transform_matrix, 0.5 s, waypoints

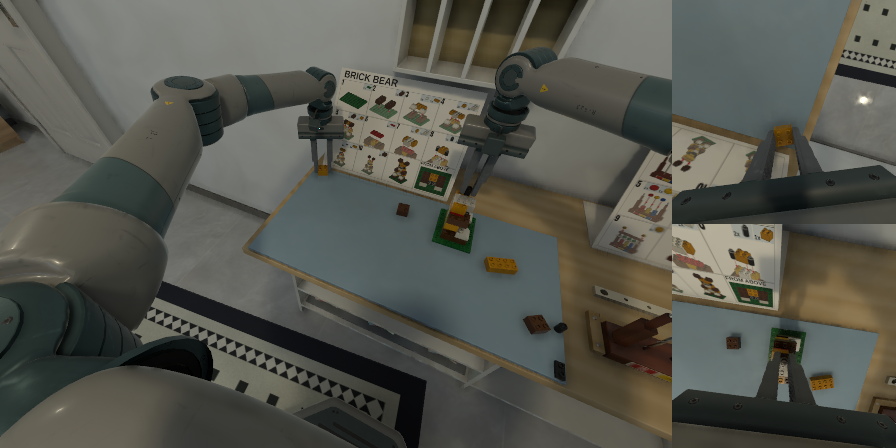R 716 -39 137, 0 0 -100, 1 -100 0, 14. L 759 387 30, 0 0 -100, -44 90 0, 30. Camera 125 35 578, 59 29 -75, 43 -90 0
right matrix: 1.000 0.010 -0.001 0.716 0.010 -1.000 0.003 -0.039 -0.001 -0.003 -1.000 0.137; gripper: 0.014
left matrix: -0.900 -0.435 0.000 0.759 -0.435 0.900 -0.001 0.387 0.001 -0.001 -1.000 0.030; gripper: 0.030

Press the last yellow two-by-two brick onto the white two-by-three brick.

right matrix: 1.000 0.010 -0.004 0.715 0.010 -1.000 0.001 -0.038 -0.004 -0.001 -1.000 0.137; gripper: 0.036
left matrix: -0.919 -0.394 0.001 0.752 -0.394 0.919 -0.002 0.344 0.000 -0.002 -1.000 0.061; gripper: 0.021
